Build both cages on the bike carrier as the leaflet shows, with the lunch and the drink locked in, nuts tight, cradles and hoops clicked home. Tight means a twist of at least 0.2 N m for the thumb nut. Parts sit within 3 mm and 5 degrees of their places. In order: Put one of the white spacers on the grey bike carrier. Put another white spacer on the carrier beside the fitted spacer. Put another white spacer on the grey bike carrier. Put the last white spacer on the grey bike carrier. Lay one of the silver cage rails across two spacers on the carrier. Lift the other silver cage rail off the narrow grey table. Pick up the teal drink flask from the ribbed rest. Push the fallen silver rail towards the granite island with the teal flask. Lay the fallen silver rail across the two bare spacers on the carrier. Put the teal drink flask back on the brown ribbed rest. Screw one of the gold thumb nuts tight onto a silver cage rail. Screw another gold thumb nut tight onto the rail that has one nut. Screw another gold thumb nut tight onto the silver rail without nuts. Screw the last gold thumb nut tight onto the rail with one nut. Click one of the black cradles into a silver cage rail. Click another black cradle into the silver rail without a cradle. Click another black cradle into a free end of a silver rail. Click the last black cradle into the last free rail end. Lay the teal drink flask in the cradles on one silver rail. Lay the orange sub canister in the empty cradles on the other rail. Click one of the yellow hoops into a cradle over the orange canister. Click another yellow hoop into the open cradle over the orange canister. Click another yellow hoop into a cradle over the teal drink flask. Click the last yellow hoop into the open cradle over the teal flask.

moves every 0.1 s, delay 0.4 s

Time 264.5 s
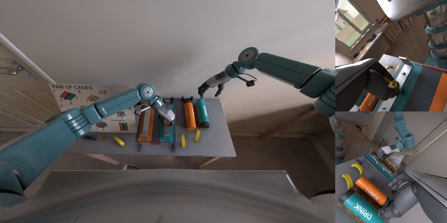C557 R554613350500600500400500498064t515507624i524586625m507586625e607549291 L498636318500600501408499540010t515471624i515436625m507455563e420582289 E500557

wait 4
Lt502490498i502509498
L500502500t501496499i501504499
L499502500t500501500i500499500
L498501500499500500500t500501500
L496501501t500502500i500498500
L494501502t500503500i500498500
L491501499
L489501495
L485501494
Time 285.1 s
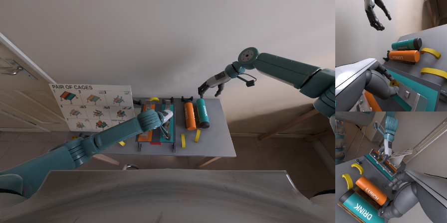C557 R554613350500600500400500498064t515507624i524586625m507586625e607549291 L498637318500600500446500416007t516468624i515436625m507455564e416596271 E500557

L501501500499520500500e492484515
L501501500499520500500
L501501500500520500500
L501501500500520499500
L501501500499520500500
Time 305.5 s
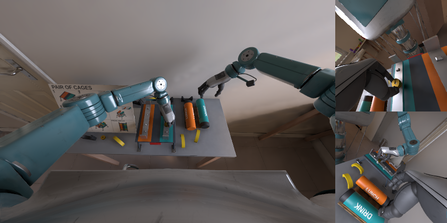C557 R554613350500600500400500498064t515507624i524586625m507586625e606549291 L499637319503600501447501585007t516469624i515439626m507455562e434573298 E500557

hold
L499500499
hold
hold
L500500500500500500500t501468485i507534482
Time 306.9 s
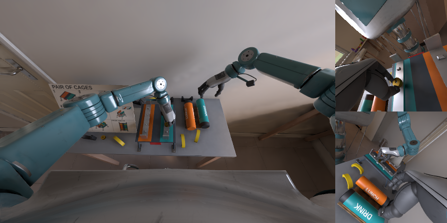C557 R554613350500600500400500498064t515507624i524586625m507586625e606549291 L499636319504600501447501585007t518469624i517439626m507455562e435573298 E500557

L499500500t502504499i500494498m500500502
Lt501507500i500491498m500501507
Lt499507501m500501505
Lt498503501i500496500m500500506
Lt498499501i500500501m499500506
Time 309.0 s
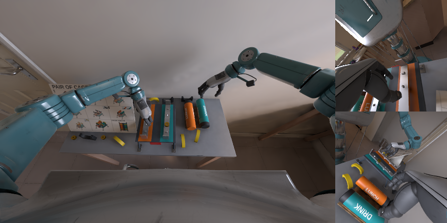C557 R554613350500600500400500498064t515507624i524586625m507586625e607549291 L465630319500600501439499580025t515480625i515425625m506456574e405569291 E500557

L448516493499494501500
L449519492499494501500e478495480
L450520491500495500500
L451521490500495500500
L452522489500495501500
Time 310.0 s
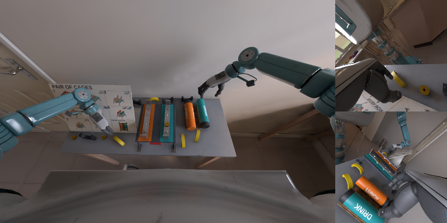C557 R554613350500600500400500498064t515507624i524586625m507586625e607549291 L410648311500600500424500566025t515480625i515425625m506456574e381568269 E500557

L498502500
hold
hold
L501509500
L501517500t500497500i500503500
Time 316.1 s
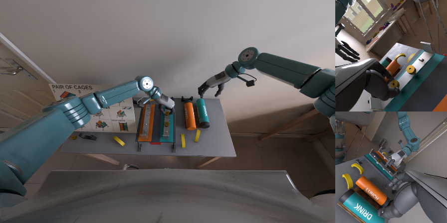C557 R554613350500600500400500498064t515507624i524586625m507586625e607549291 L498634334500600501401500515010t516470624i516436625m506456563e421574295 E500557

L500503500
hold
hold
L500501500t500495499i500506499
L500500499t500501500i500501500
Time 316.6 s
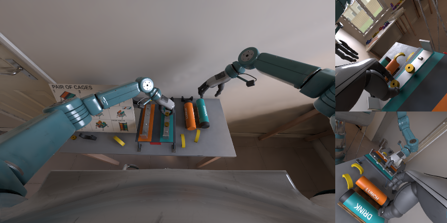C557 R554613350500600500400500498064t515507624i524586625m507586625e607549291 L498636334500600501401500515009t516470624i516436625m506456563e422575295 E500557

Li500499500
L499501500499500500500t500501500i500498500
L496501501t500501500
L494500500i500499500
L492500496
L491500492i501502499e487497498
L488500491
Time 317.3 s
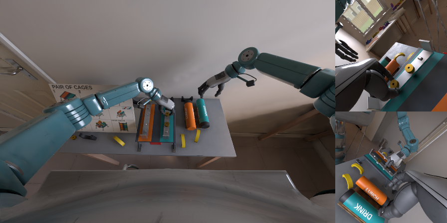C557 R554613350500600500400500498064t515507624i524586625m507586625e606549291 L497636334500600500401500515013t515472624i515433626m506456563e421575295 E500557

L489500492i501506499
L512501492i501507499
L535500493i501506499
L527500501t500501500i500501500m500500502
L503500511i499498500m500500506
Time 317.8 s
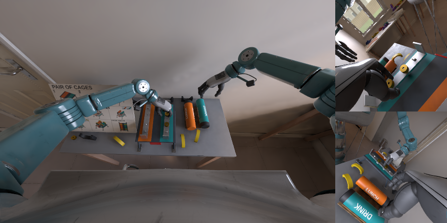C557 R554613350500600500400500498064t515507624i524586625m507586625e607549291 L493636331500600500401500515015t515473624i516430625m506456563e415575293 E500557

L494499517t498502500i499497501
L499500519t495502500m500501505
L509499519t492502500m500500502
L512499515t490497500
L490499512t493492499
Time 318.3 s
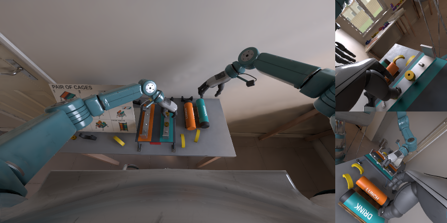C557 R554613350501600500400501498064t515507624i524586625m507586625e607549292 L501636332500600499401500515014t522474624i516433625m506456567e423575295 E500557

L465500508t497492499
L473500499t501497500m500500502
L497500489t503500500
L506501482m500500502
L501501479i501502499m500500502e488500496
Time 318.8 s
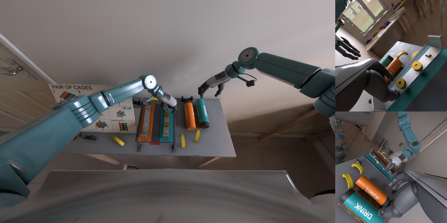C557 R554613350500600500400500498064t515507624i524586625m507586625e606549291 L496636339500600500401500515016t512475624i516432626m506456569e424574296 E500557

L490501482i501504499
L488501487i501506499
L511501489i501508499
L535500492i501508499
L527500501i500502499m500500501
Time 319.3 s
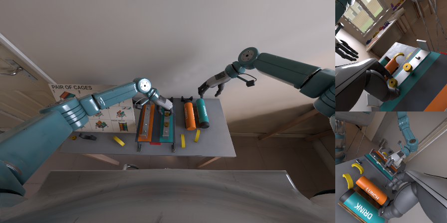C557 R554613350500600500400500498064t515507624i524586625m507586625e606549291 L494636332501600501401500515018t515475624i515426626m507457572e417575294 E500557

L503500511i499499500
L494500517
L499500520t495501500i499498501
L509499518t492500500
L513499514i500499500
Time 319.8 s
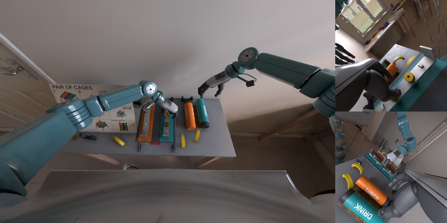C557 R554613350500600500400500498064t515507624i524586625m507586625e606549291 L501636331500600500401500515014t519474624i516434625m507457573e422576295 E500557

L490499511t494492499
L465500508t498492499
L472500499t501498500m500500501
L496501489t503500500
L506501483e492500498
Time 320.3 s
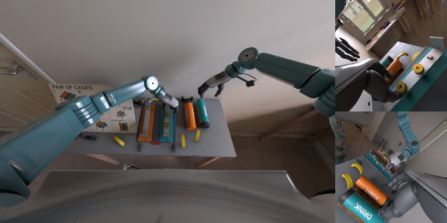C557 R554613350500600500400500498064t515507624i524586625m507586625e606549291 L500636338500600500401500515018t513477625i515431625m507457573e427574296 E500557

L502501478t502501500i501502500
L490500482i502504500
L488501486i502506499
L511501490i501508499
L536501493i500507499
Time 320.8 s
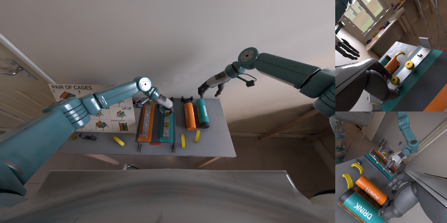C557 R554613350500600500400500498064t515507624i524586625m507586625e606549291 L495636334500600501401500514018t515474624i514427626m507457574e419575294 E500557

L527500501i499501500
L503500511i499498500
L494500517
L498499519t495500500
L509499518t492499499
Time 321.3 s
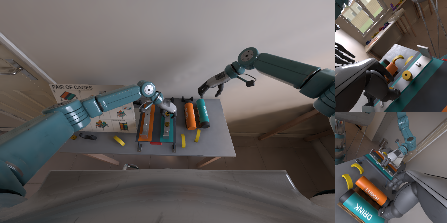C557 R554613350500600500400500498064t515507624i524586625m507586625e606549291 L502637329500600500401500515015t517476625i516434625m507457574e422576294 E500557

L513499515t491496499
L490499511t494492498
L464500508t498493499
L472500499t502498500
L497501489e489499498
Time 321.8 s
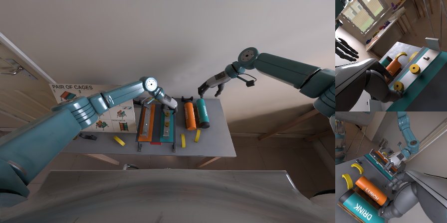C557 R554613350501600500400501498064t515507624i524586625m507586625e607549291 L503636337500600500401500515021t513480625i515431625m507457574e429575296 E500557

L507501483t503501501i501501500
L502500479
L490501482
L487501486i501505500
L511501490i501507500
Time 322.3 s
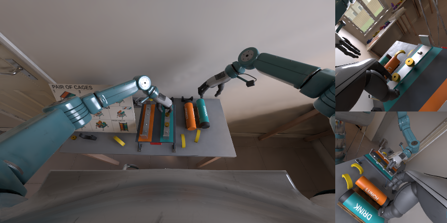C557 R554613350500600500400500498064t515507624i524586625m507586625e606549291 L495636336501600501401500514017t514474624i514429625m507457574e420574295 E500557

L535501493i501507499
L527500501i500501500
L503500511
L494499517i499498500
L499499519
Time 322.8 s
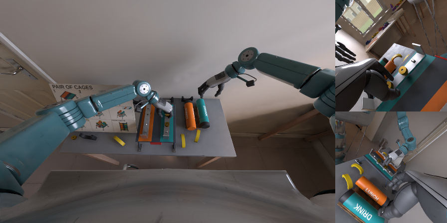C557 R554613350501600500400501498064t515507624i524586625m507586625e607549291 L500637329500600500401500515015t515475625i516433626m507457574e421576294 E500557

L509499518t493500499
L514499514t492496498
L502499509t494492498
L485499505t497492498
L483500503t501497500
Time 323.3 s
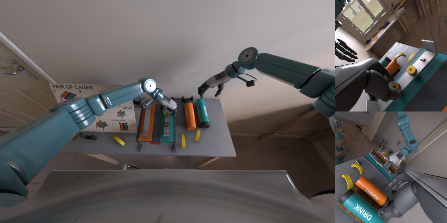C557 R554613350501600500400501498064t515507624i524586625m507586625e607549291 L501637336500600500401500514022t518482625i515432625m507457574e427575296 E500557

Lt502500501
Lt503501501
hold
L498500500
L488500503
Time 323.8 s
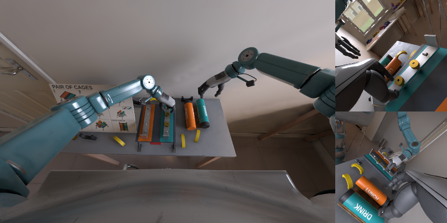C557 R554613350501600500400501498064t515507624i524586625m507586625e607549291 L499636339500600500401500515015t513474624i515432625m507457574e426575296 E500557

L480500503
L489501496
L504501488
L507501483e493500498
L501501479
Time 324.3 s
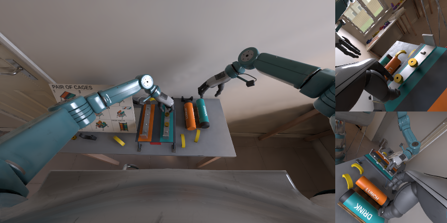C557 R554613350500600500400500498064t515507624i524586625m507586625e606549291 L494636339500600500401500515015t515475624i515432625m507457574e423574295 E500557

L490500482
L488501486i502505499
L511501490i502507499
L535500493i501507499
L527500501i500502500
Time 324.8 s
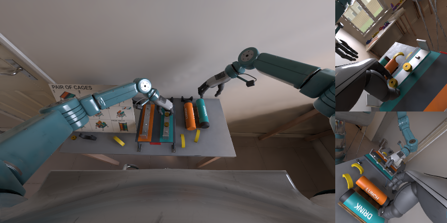C557 R554613350500600500400500498064t515507624i524586625m507586625e606549291 L494636332501600500401500515018t515475624i514427626m507457574e417575293 E500557

L503499511i499499500
L494499518
L498500520t495501500
L509499518t492500500
L515499514t492496499
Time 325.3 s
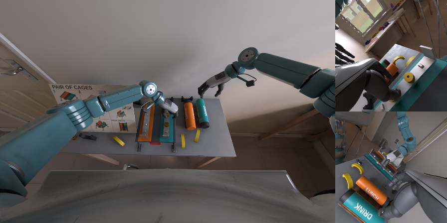C557 R554613350500600500400500498064t515507624i524586625m507586625e606549291 L501637331500600500401500515014t519474624i516433625m507457574e422576295 E500557

L502499509t494492499
L484499505t498492499
L482500503t501498500
Lt503500500
Lt503501500
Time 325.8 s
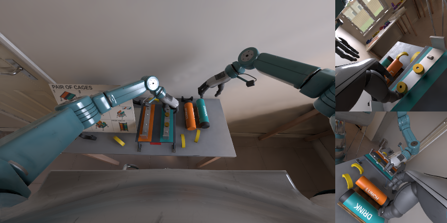C557 R554613350500600500400500498064t515507624i524586625m507586625e606549291 L503637338500600500401500515017t513477624i515432625m507457574e429575297 E500557

Lt502501500
L498500500
L488500502
L480500503
L490500496
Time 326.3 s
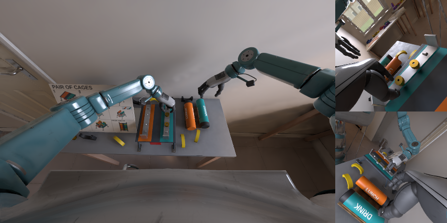C557 R554613350500600500400500498064t515507624i524586625m507586625e606549291 L498637339500600500401500515015t515475624i515432625m507457574e426575296 E500557

L504500488e494499499
L507501483e493500498
L501501480i501501500
L490501482
L487501486i501505500
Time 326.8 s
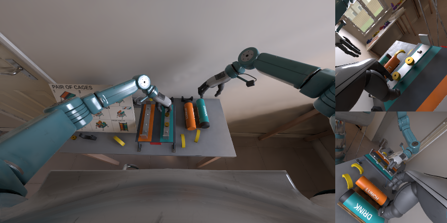C557 R554613350500600500400500498064t515507624i524586625m507586625e607549291 L495636338501600501401500514016t515475624i514430625m507457574e422575295 E500557

L511501489i501507500
L535500492i501507499
L527500501i500502500
L503500512i500499500
L494500518
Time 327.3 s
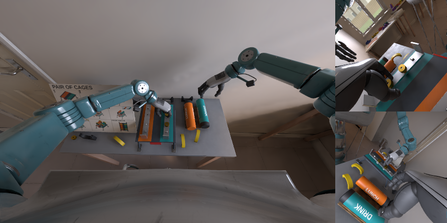C557 R554613350501600500400501498064t515507624i524586625m507586625e607549291 L495637330500600500401500515016t515475624i515431626m507457574e417576293 E500557

L498500520t495501500
L509499518t492500500
L513499514t491496499
L490499511t494492499
L465500508t497493499
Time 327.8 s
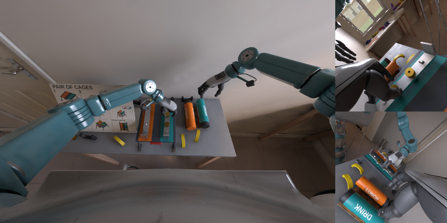C557 R554613350501600500400501498064t515507624i524586625m507586625e607549291 L501637335500600500401500514019t521479625i516432626m507457574e425576296 E500557

L472500499t501498500e477498497
L497500489t503500500
L506500483t503501500
L502500479t502501500
L491501480i501503499
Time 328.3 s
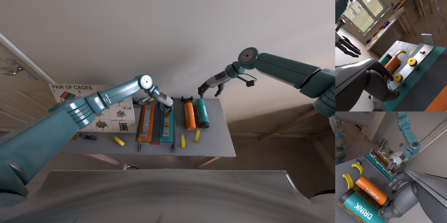C557 R554613350501600500400501498064t515507624i524586625m507586625e607549291 L494637339501600500401501514015t512474624i515430626m507457574e423574295 E500557

L486501486i501505499
L499501492i501507498
L515501497500499501500t501502500i501505499
L518500506500493500500i500499500
L510499514500486500500t500502500i499497501
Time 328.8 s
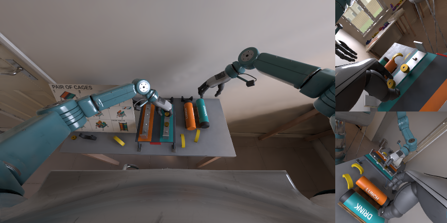C557 R554613350500600500400500498064t515507624i524586625m507586625e607549291 L493636331501600501401500515018t515475624i515428626m507457574e416575293 E500557

L502500512500475500500
L500500505500466500500
L500500500500462500500
L501500499500461499500
L501500500500460499500
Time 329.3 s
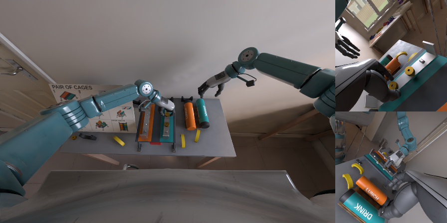C557 R554613350500600500400500498064t515507624i524586625m507586625e606549291 L498637334500600500400500493018t515477624i515430625m507457574e418576293 E500557

L500500501500460500500t500497500i500504500
L500500501500460500500t500495500i500506500
L500500500501463500500i500506500
L499500500501476500500t500496500i500506500
Lt500496500i500502499
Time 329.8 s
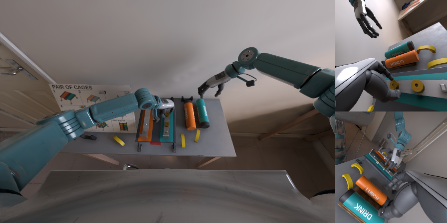C557 R554613350500600500400500498064t515507624i524586625m507586625e607549291 L498637334500600499429500430018t515477624i515430626m507457574e415584286 E500557

Lt500501500i500503499
L499500500500500501500t500496499i501507498m500500499
Lt501493498i502511498m500500497
L500500500t501490498i502513497
L500500500500501500500t501487496i502515495m500500497
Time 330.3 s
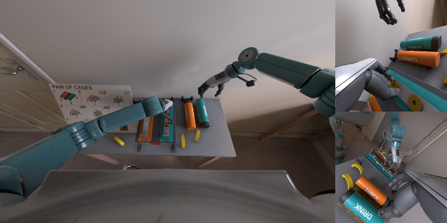C557 R554613350500600500400500498064t515507624i524586625m507586625e606549291 L498637334501600500458501409012t515472625i515434626m507457574e420590281 E500557

L500500500500506500500t502476492i504525490m500500497
L499500500500512500500t503467486i506534484m500500497
L499500500500515500500t503467486i507534484m500500497
L499500500500516500500t502467485i506534483m500500497
L498500501500516500500m500500497
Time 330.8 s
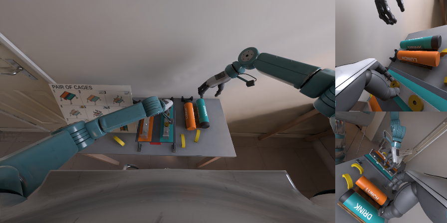C557 R554613350500600500400500498064t515507624i524586625m507586625e606549291 L498637334500600500455500411010t516471624i515437625m507456570e420589282 E500557

L498500501500515500500m500500497
L499500501500515500500e493487509
L499500501500516500500t498468486m500500497
L498500502500516500500
L498500502500516500500
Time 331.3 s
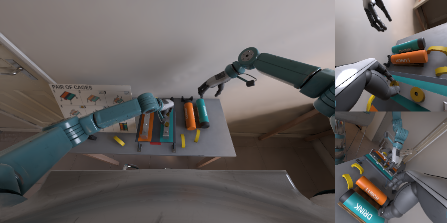C557 R554613350500600500400500498064t515507624i524586625m507586625e606549291 L498637334500600501432501427007t520469623i516438625m507456566e416585285 E500557

L498500502500515500500t496469486m500499499
L498500502500515501500
L498499502500516501500
L499500502500516500500
L499500502500516500500
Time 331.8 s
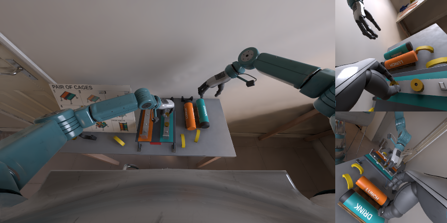C557 R554613350500600500400500498064t515507624i524586625m507586625e606549291 L498637334501600500414501448006t521468623i516438625m507456563e413580289 E500557

L498499502500515500500t494470487i506534483
L499499503500512500500
L499500503500508500500
L499499503500506500500
L499499503500506500500t492470486
